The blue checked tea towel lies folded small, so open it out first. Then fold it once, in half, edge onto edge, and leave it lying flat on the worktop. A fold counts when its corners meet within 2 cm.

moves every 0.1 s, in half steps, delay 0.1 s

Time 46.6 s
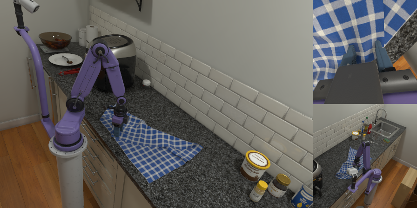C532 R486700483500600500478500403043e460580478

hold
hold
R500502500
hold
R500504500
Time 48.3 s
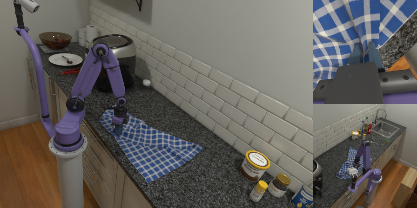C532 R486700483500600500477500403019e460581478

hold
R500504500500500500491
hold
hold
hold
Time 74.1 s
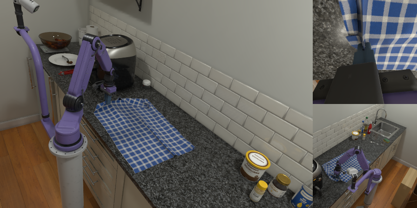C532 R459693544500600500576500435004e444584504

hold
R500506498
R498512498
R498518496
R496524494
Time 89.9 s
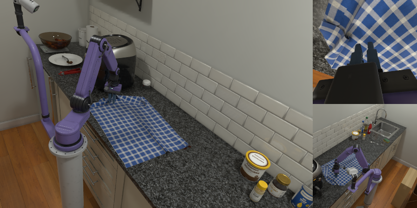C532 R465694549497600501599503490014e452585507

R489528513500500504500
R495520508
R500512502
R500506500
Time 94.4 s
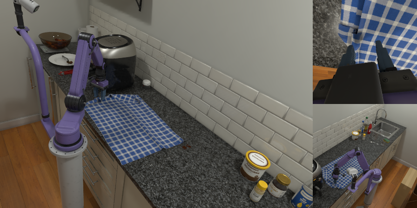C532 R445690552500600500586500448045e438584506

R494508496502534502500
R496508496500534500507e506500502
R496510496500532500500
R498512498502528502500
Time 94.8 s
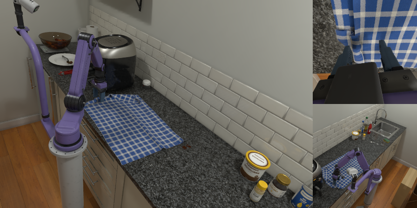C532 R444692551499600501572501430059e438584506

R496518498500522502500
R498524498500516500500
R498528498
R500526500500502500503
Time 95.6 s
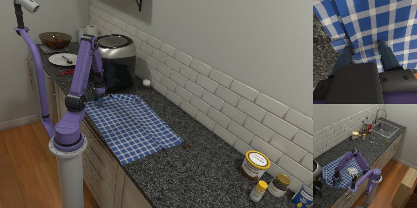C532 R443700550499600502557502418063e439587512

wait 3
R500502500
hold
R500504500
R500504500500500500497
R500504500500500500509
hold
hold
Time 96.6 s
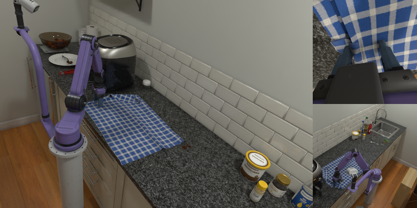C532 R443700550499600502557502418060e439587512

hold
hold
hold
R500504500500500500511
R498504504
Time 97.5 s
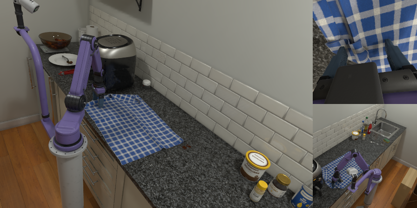C532 R442700552499600501557501418093e438588513

R493504510
hold
R496506502
hold
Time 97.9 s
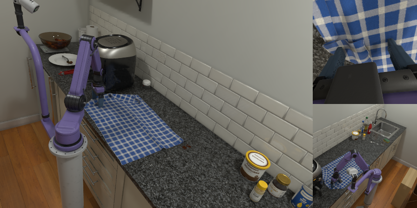C532 R441700553500600501557501418094e437588514

hold
R498500500
R498492500500500500490
R500484498
R502478494500500502476
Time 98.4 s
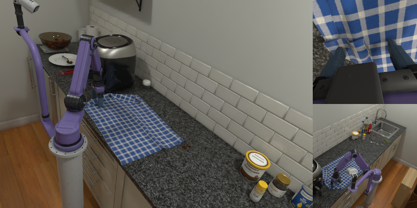C532 R441699553500600501557501418094e437588513

R503484488
R503494488502500500472
R505504492
R502512494
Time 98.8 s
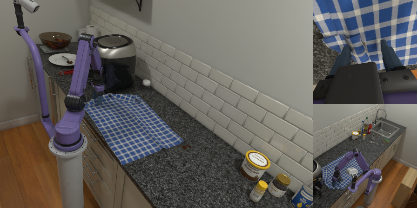C532 R442697551499600502557502418066e438586510

R500516496
R500516500
R500512500
R500508500
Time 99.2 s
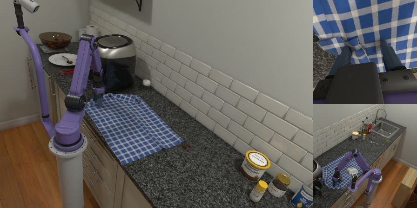C532 R442700551499600502557502418066e438587512

hold
hold
R500504500
hold
hold
R500506502
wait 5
R500506500500500500490
R502506498500500500490
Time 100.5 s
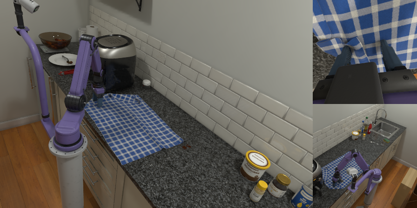C532 R442700551499600501557501418066e438588512

R504506496502500500490
R507506492502500500490
R507506488500500502490
R509506487500500502490
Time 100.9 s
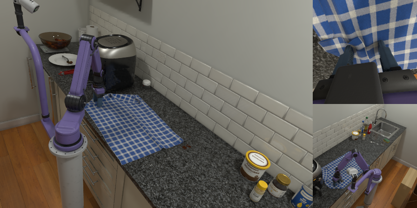C532 R442700550499600502557502418056e438587512

R509506487502500502490
R507506486502500502490
R507506486502500500490
R507508484502500500490
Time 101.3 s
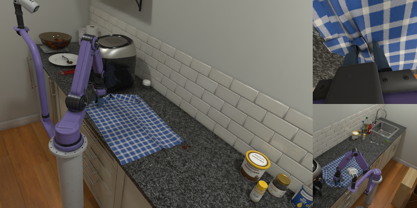C532 R444700548498600503557503418035e440586510

R507506486500500502490
R509506487498500502490
R507506490500500500492
R503508492500500500492
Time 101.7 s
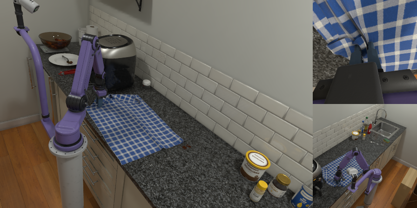C532 R446700545498600503557504418015e441586509

R500508496500500500493
R500506496498500500494
R500508496498500500494
hold
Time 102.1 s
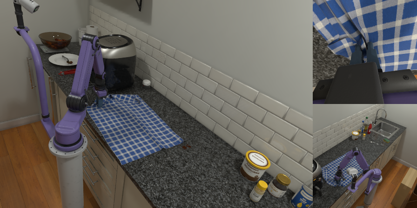C532 R446700545498600503557504418013e441585509

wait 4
R500506496500500500510
R500506496500500500509
hold
hold
hold
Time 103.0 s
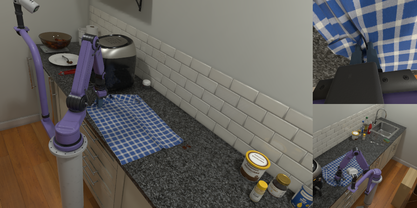C532 R446700545498600504557504418021e441585509

hold
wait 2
R498508500498500500514
R496506504
R491506509498500500528
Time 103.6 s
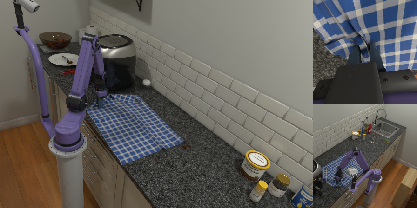C532 R446700545498600502557503418024e441586509

R491506511
R491506511498500500512
R489506513
R491506511500500500510
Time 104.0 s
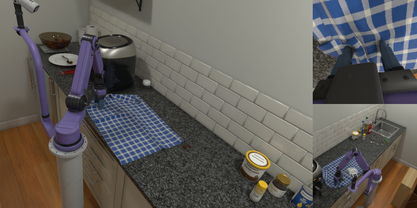C532 R445700547499600501557501418062e440586511

R491504511
R491506511
R491506509
R491506507
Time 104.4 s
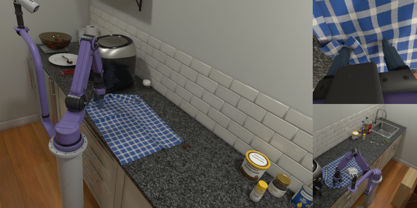C532 R443701549499600501557501418072e439587512

hold
hold
hold
R498498502
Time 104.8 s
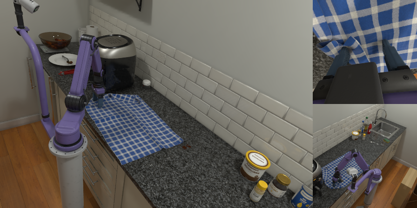C532 R442701550499600501557501418072e438587512

R498488502500498500497
R500478502500494500500
R502472502500488500493
R502478504500480500500
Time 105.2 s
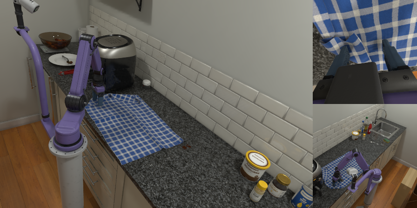C532 R442697550499600501560501420072e438586511

R502486506500472500488
R501490508500468500500
R501490510500468500495
R503492508500468500500
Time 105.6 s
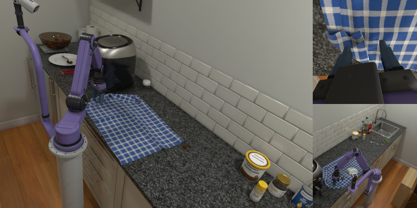C532 R442694552499600501576501435055e438585509

R503492508500466498495
R501492510500466498500
R501492508500466500495
R502492506500468500500
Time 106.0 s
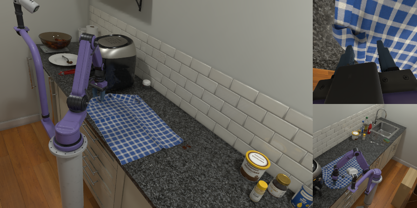C532 R443692554500600500590500456045e439585508

R501492508500470500500
R502494506498476500500
R502498504498486500500
R500500502500494500500
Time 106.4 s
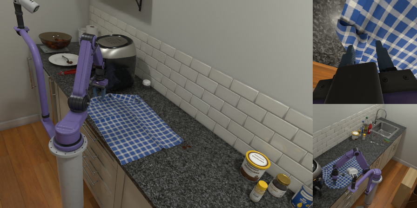C532 R443691555500600499597500476046e440585509

hold
hold
R500500502500504500500
R500502504500512500507
R500504506500520500500
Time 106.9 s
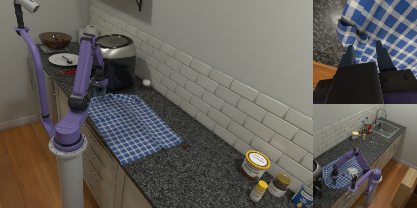C532 R443691556500600500597500475046e440585509

R497506508500526500513
R497508508500532500500
R499510508502534500519
R497508510502532500500
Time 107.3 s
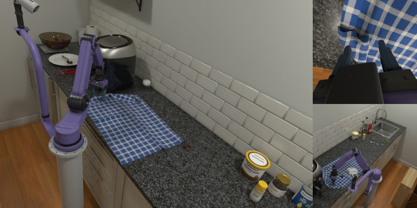C532 R443692557500600500591500458059e439586511

R497508510500532500505
R499512508500528500500
R500516506500524500500
R498520504500516500500
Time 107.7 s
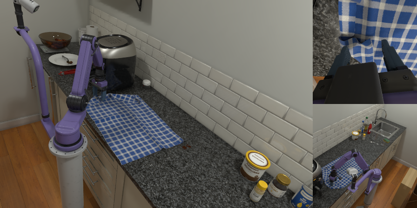C532 R443694559500600500578500438069e439588513

R498522502
R500518500
R500512500500500500500
R500506500
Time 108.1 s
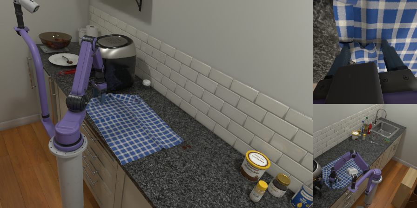C532 R442699560500600500573500432069e439590516

hold
hold
R500500502500500500488
R498500502500500500477
R494500504
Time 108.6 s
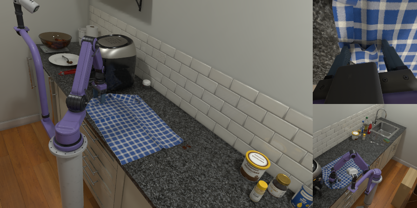C532 R442699560500600500573500432069e439590517

R491500507500500500466
R491498509
R491496509500500500490
R491494509500500500490
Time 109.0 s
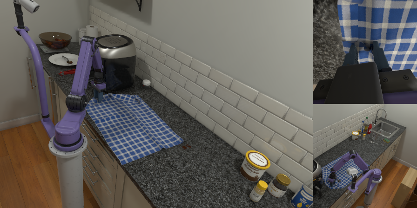C532 R440699561500600500573500432025e438591517

R489494509500500500490
R489496509500500500490
R489498509500500500493
R489500511500500500493
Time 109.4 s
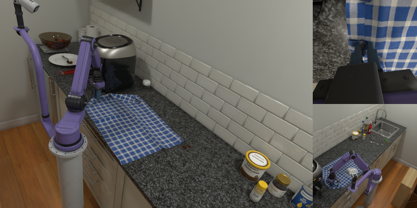C532 R438698563500600500573500432006e436591518

R489500511500500500495
R491500507
hold
hold
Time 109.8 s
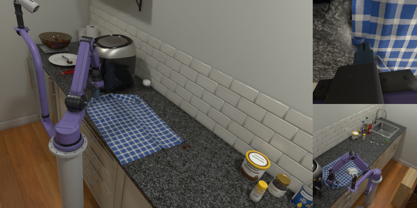C532 R436698565500600500573500432002e435592519

hold
R500494500500494498500
R500490500500486494500
R498484498499478492500
R494478498499472490500
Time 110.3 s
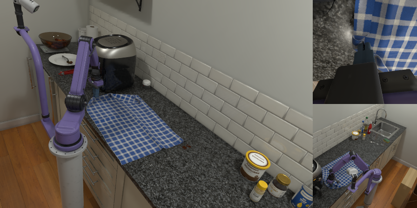C532 R436696565503600500578498437002e434591518

R490478497499468488500
R484478497497466486500
R478480497497466486500
R476482496499466486500e483492487
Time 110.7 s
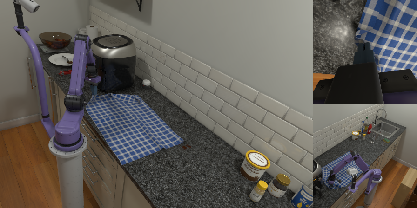C532 R433691565512599501590489458002e430589515

R472486496499466488500e487494487
R470488496497466488500
R468492496497466488500
R466496496499466488500
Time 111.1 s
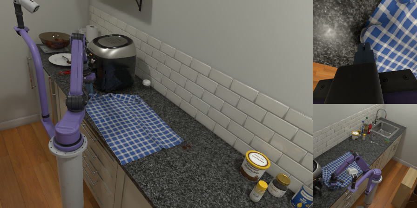C532 R426688564522597504597478487002e424588512

R466500496499466488500e478500495
R466502496499466488500e478502497
R468506496499466488500
R468510498499466488500
